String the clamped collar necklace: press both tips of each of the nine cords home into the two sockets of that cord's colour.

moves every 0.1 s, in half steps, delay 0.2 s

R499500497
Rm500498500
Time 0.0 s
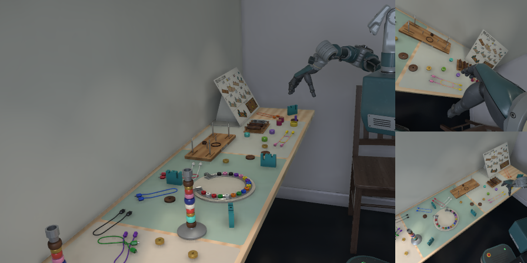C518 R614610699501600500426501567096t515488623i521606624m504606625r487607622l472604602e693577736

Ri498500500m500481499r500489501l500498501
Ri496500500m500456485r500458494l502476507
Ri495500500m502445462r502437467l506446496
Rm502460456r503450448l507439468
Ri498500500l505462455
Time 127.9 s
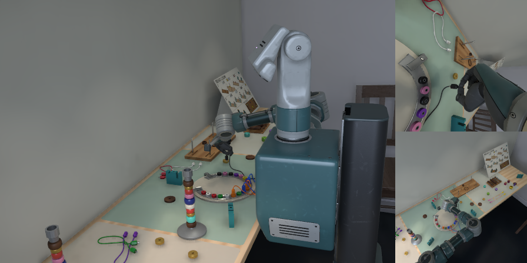C518 R525655635546582534442499581000t518539606i520549608m507545563r490543556l478542551e593591575

R500504459516478484500
R495508456511486488500
R491510458507492492500
R490510465
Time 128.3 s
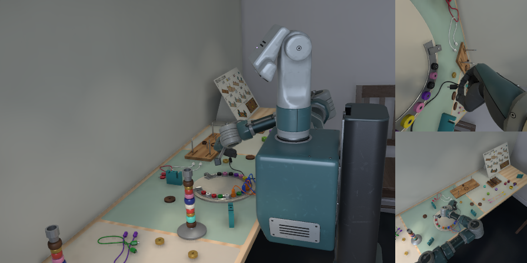C518 R526655629549569553427500568000t518539606i520549608m507545563r489543556l478542551e597590573

R491508472
R494504483
R497502489
hold
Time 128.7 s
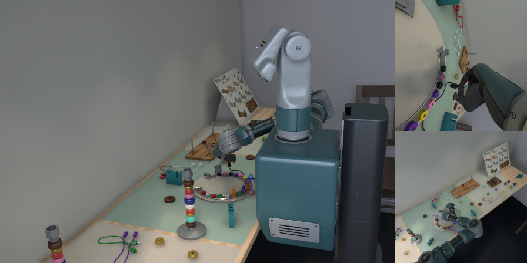C518 R524657622550567555425500567000t518539606i520549608m507545563r489543556l478542551e595590574

hold
hold
hold
hold
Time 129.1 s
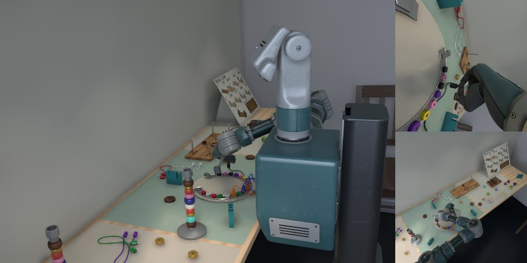C518 R524657622550567555425500567000t518539606i520549608m507545563r489543556l478542551e595590574

hold
R504502498
R508504498502500501500
R511506497
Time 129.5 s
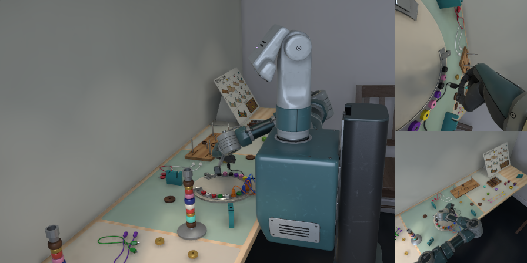C518 R524657622550567555425500567000t518539606i520549608m507545563r489543556l478542551e595590574

R509506496
R505508496
R502508497
R501506498
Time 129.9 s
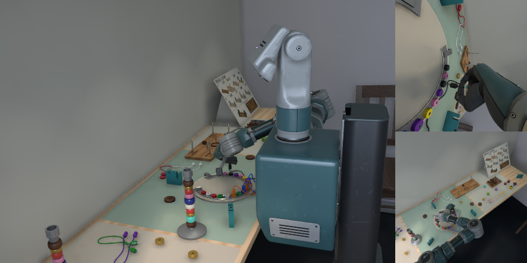C518 R526658622549567556425500567000t518539606i520549608m507545563r489543556l478542551e596590574

R500504500
R502504501
R503506499
R504510498
